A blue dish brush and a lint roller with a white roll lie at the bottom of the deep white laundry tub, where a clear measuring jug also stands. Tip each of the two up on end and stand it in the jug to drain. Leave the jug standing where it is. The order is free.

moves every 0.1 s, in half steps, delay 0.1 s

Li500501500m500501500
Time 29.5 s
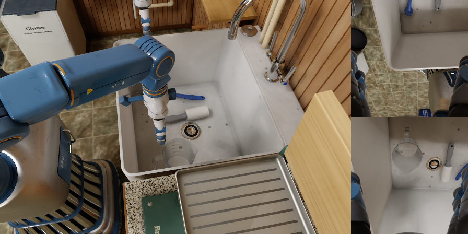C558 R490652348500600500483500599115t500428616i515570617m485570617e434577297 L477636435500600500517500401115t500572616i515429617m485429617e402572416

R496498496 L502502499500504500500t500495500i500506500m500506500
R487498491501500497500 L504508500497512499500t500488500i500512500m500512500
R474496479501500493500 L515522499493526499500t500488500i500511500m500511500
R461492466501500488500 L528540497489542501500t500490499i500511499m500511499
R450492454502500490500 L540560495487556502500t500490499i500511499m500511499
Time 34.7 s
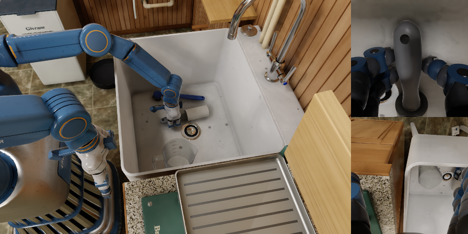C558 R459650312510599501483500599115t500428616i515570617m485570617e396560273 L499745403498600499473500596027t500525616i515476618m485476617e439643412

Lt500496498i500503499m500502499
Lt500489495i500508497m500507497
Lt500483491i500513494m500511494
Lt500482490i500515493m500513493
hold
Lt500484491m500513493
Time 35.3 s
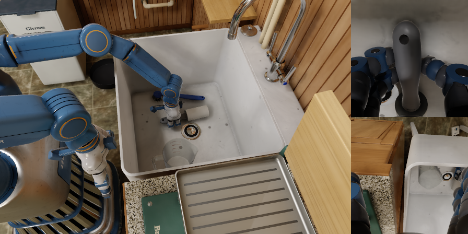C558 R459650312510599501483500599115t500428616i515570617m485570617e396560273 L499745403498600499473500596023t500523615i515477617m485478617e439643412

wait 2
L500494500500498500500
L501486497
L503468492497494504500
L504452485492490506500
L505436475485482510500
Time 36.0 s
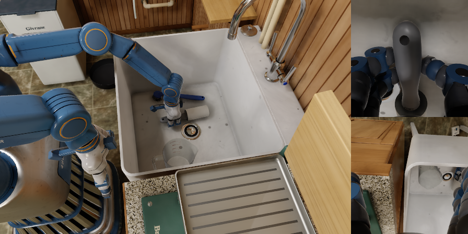C558 R459650312510599501483500599115t500428616i515570617m485570617e396560273 L499742402497600498471501596023t500523615i515477617m485478617e439641412

L504428464479476515500
L504424455475470517500
L504426446471468517500
L504426442468468516500
L506428441467466514500
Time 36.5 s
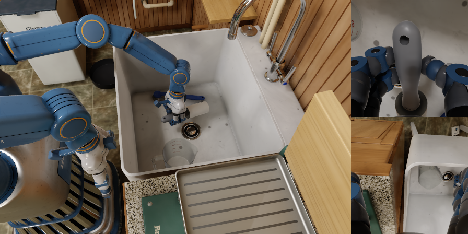C558 R459650312510599501483500599115t500428616i515570617m485570617e396560273 L501723392487596476448514584023t500523615i515477617m485478617e439635412

L510428439467466514500
L514426439467468514500
L517422440468468512500
L515420441468466512500
L515418441466466513500
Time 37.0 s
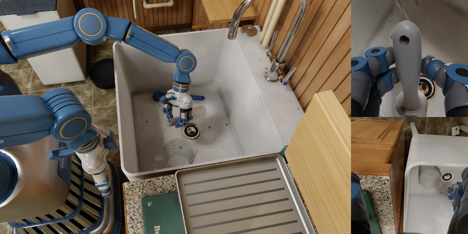C558 R459650312510600501483500599115t500428616i515570617m485570617e396560273 L504703375487582444423527557023t500523615i515477617m485478617e438632414

L516418443466466513500
L514418444467468514500e487484522
L511418445468468516500e486484525
L505422448468468516500
L499430449467470519500
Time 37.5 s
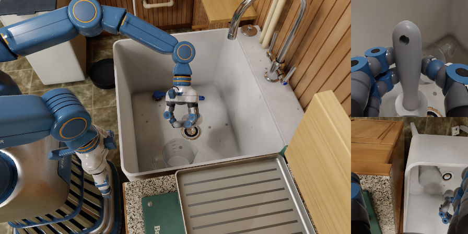C558 R459650312510599501483500599115t500428616i515570617m485570617e397559273 L508680360500559419406528520023t500523615i515477617m485478617e435626419

L496444453467470519500
L494458456467470519500
L492472462466470517500
L492486466464472514500
L493496472467474510500
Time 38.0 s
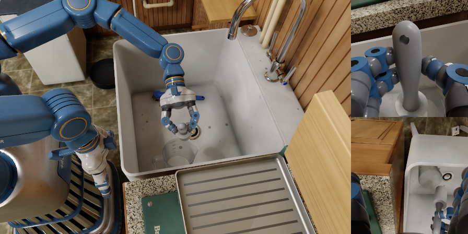C558 R459650312510600501483500599115t500428616i515570617m485570617e397559273 L507667347517533407402511486023t500523615i515477617m485478617e431625428

L496502479471476505500
L498504487480482501500
L497502495488490499500
L498500496494496501500
hold
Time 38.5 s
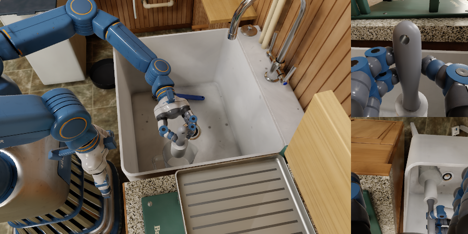C558 R459650312510599501483500599115t500428616i515570617m485570617e397559273 L506667342533513407406501466023t500523615i515477617m485478617e427638435

hold
hold
Le500490500
Re498502501 Le505472493
Le509458487
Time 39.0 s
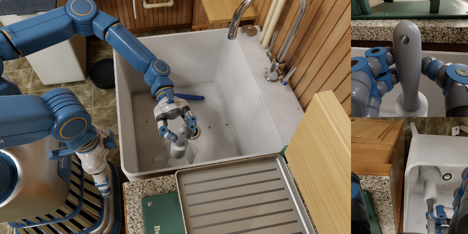C558 R459650312510599501483500599115t500428616i515570617m485570617e396560273 L506667342534512407406500466023t500523615i515477617m485478617e427638435

Re502498499 Le508454485
L498500501e509454482
Le511450477
Le509450473
Le512452467
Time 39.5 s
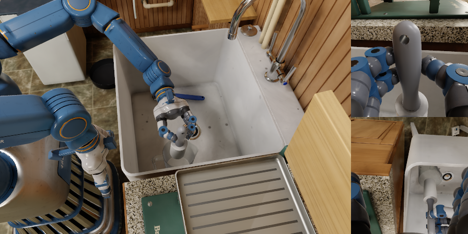C558 R459650312510600501483500599115t500428616i515570617m485570617e397559273 L506667342534512407406500466023t500523615i515477617m485478617e429626430

Le512450461
Le512450456
Le512456453
Le512458449
Le511460445
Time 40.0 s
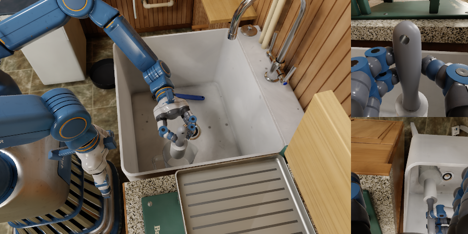C558 R459649312510599501483500599115t500428616i515570617m485570617e396560273 L506667342534512407406500466023t500523615i515477617m485478617e432613419

Le511466441
Le509470437
Le508474436
Le506482450
hold
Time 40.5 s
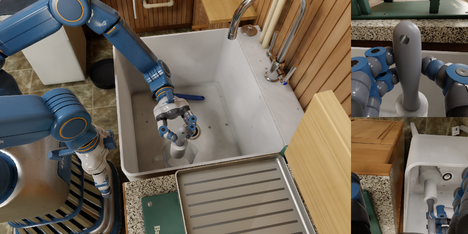C558 R459650312510599501483500599115t500428616i515570617m485570617e396560273 L506667342534512407406501466023t500523615i515477617m485478617e435604403

L500500500
hold
hold
L501506497500496500500
L503516496501494502500
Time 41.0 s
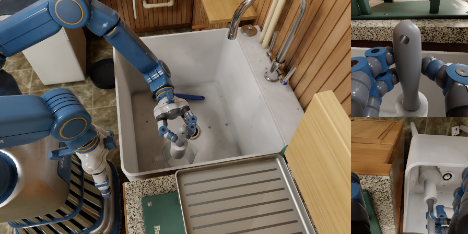C558 R459650312510599501483500599115t500428616i515570617m485570617e397560273 L506667342534512407406500466023t500523615i515477617m485478617e436604400

L503532496502494504500
L503546496502494504500
L502560499501494502500
L502572499e519552493
L500578500e520560490
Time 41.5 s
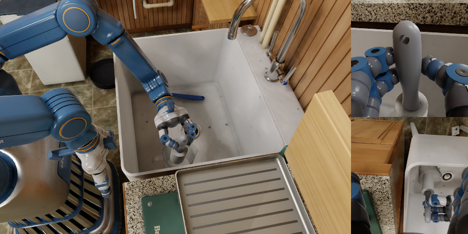C558 R459650312510599501483500599115t500428616i515570617m485570617e397560273 L507680341539513409408499461023t500523615i515477617m485478617e438610400

L498578501
L497576504
L497572504
L498562501
L498552501
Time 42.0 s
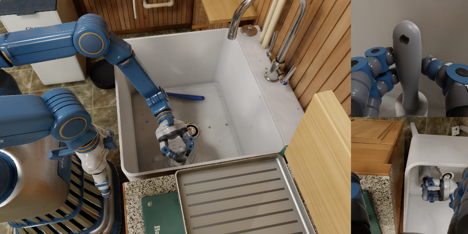C558 R459650312510599501483500599115t500428616i515570617m485570617e397559273 L507701341539513409408499461023t500523615i515477617m485478617e443628399

L498538501
L498528501
L500516500
L500510500
hold
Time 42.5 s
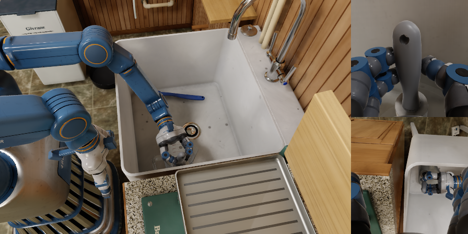C558 R459650312510599501483500599115t500428616i515570617m485570617e397559273 L507709342539513409408499461023t500523615i515477617m485478617e443637398

hold
Lt500488494i499512495m501510495
Lt500496498i500504498m500504498
Lt500501500i500499500m500499500
Lt500501500m500499500
Lt500501500i500498500m500498500
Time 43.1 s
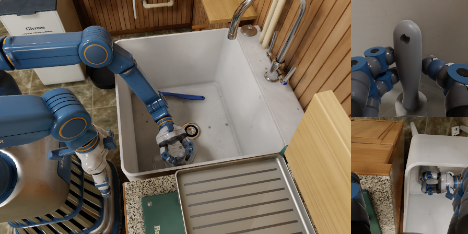C558 R459650312510599501483500599115t500428616i515570617m485570617e397559273 L507709342539513409408499460026t500525616i516476617m485477617e443638398

Lt500502500i500498500m500498500
Lt500505500i500495500m500495500
Lt500506500
Lt500504500
hold
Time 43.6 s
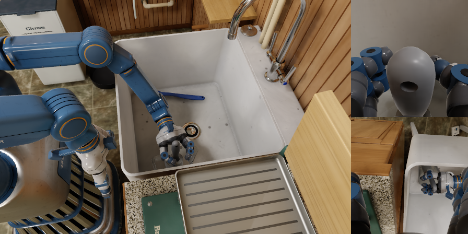C558 R459650312510599501483500599115t500428616i515570617m485570617e397560273 L507709342539513409408499461035t500530616i516471617m485473617e443638398

Lt500502500i500498500m500497500
L497498504t500503500i500497500m500496500
L496496509
L493490517
L488486526t500497500i500503500m500502500
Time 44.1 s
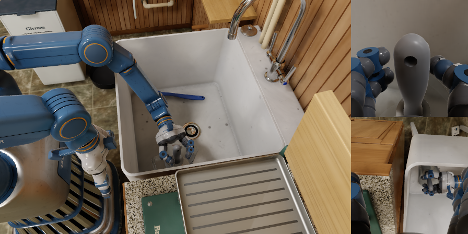C558 R459650312510599501483500599115t500428616i515570617m485570617e397559273 L506709343539513409408499460042t500533616i516468617m485469617e443637399

L484480535t500496499i500504499e496474518
L483478542t500498500i500502500m500501500e494470519
L483474542t500496499i500503499m500502499
L483474538t500492497i500507498m500507498
L487482527t500499500i500501500m500501500
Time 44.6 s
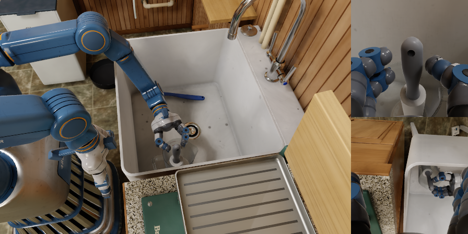C558 R459650312510599501483500599115t500428616i515570617m485570617e397559273 L502703353539514409408499460036t500529615i516471617m485471617e442630404

L493488517t500502501
L497492508
hold
L498500501
hold
L498498501t500498500i500501500m500502500
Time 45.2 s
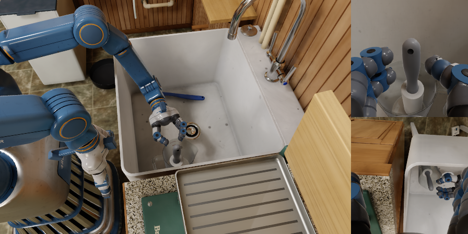C558 R459650312510599501483500599115t500428616i515570617m485570617e397559273 L500701356539513409408499461035t500530616i516472617m485472617e440627407

L495494507505506502500m500501500
L488486517511514504500t500494498i500504499m500503499
L475478535518526504500t500499500i499500500m499500500
L463474552526538507500t500496498i500503499m500503499
L456476569535550507500t500502501i500499501m500500501
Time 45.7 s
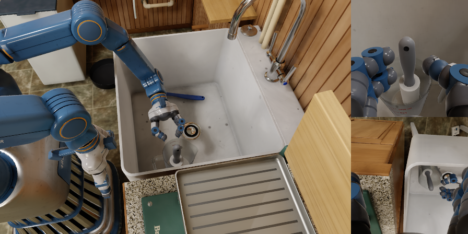C558 R459650312510599501483500599115t500428616i515570617m485570617e397559273 L497698361529521407404499470030t500526615i516474617m485473616e440622407

L452482582540556504500e499476485
L453494589543558501500e504492482
L455506592544560498500e505504484
L461518591541560493500e508516485
L468528592539560489500
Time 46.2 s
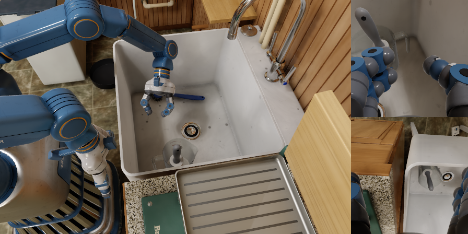C558 R459650312510599501483500599115t500428616i515570617m485570617e397559273 L485695383483555419402499520032t500528616i515473618m485473617e439616404

L476538590539560485500
L485546590538562481500
L497554587534562478500
L507560581533562477500
L517564579529562474500
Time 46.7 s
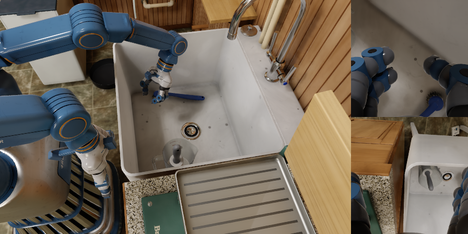C558 R459650312510599501483500599115t500428616i515570617m485570617e396560273 L480706407459582461427496568032t500528616i515473618m485473617e442623401

L528568573526562471500
L538574566522564469500e506532481
L545572558518564469500
L547566548514558470500
L542556539512550474500
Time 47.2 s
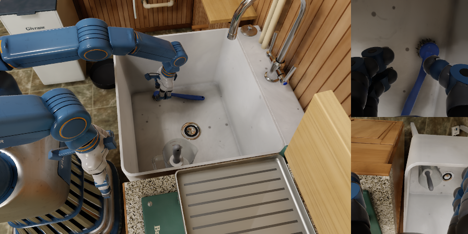C558 R459650312510599501483500599115t500428616i515570617m485570617e396560273 L488725426472596502475491596032t500528616i515473618m485473617e443632397

L530540525506536481500
L521526514503522487500
L510514506501512493500
L503504501501504497500
hold
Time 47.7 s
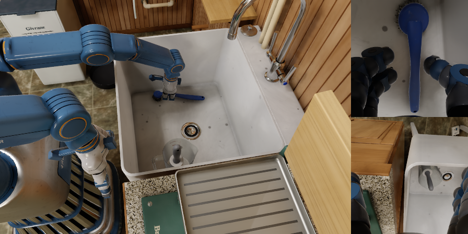C558 R459650312510599501483500599115t500428616i515570617m485570617e396560273 L495734433489599513502487599032t500528616i515473618m485473617e443637399

hold
L499504503
L496510506
L496516509
L496520509
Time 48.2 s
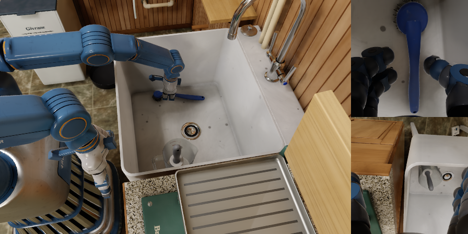C558 R459650312510599501483500599115t500428616i515570617m485570617e396560273 L495735433489599513502487599032t500528616i515473618m485473617e443638399

L495522507
L496522506
L497520504
L500516500
L500512500
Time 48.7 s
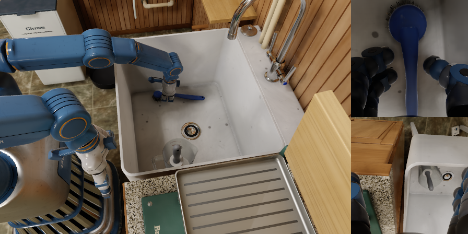C558 R459650312510599501483500599115t500428616i515570617m485570617e396560273 L494741435489599513502487599032t500528616i515473618m485473617e442643401

L500506500
L500502500
hold
hold
Lt500497500i500503500m500503500
Lt500495500i500505500m500505500
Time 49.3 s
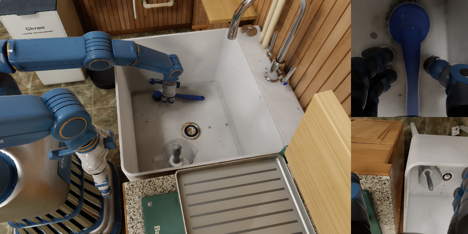C558 R459650312510599501483500599115t500428616i515570617m485570617e396560273 L494743435489599513502487599032t500528616i515473618m485473617e442645402

Lt500495500i500506500m500505500
Lt500495500i500506500m500505500
Lt500495500i500506500m500505500
Lt500495500i500506500m500506500
Lt500495500i500506500m500506500
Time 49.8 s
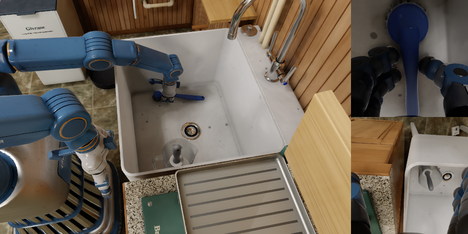C558 R459650312510599501483500599115t500428616i515570617m485570617e396560273 L494743435489599513502487599019t500521616i515480618m485479618e442645402

Lt500498500i500507500m500506500
Lt500500499i500501499m500507501
Lt500495497i500505497m500503498
Lt500488493i500509494m500508494
Lt500482490i500514492m500512491
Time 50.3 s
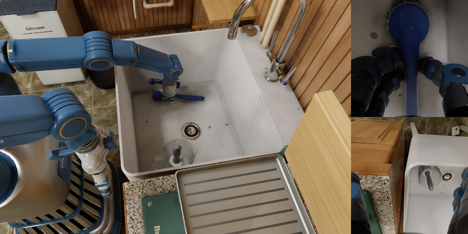C558 R459650312510599501483500599115t500428616i515570617m485570617e396560273 L494743435489599513502487599014t500520616i515483618m485484619e442645402

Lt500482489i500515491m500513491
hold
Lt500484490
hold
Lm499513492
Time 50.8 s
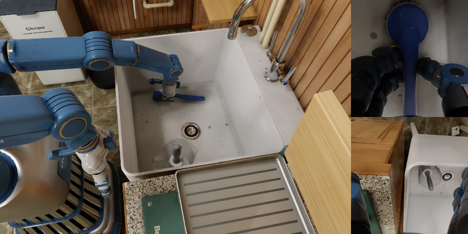C558 R459650312510599501483500599115t500428616i515570617m485570617e396560273 L494743435489599513502487599011t500518615i516484618m485485617e442645402

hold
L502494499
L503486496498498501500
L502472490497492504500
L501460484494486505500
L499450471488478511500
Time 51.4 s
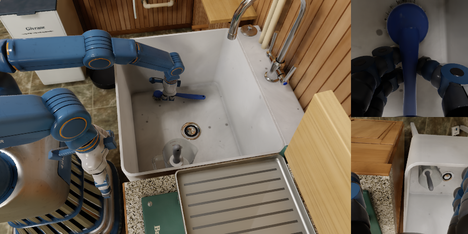C558 R459650312510599501483500599115t500428616i515570617m485570617e396560273 L495739434487599511498489599005t500514614i515487616m485487616e442644401

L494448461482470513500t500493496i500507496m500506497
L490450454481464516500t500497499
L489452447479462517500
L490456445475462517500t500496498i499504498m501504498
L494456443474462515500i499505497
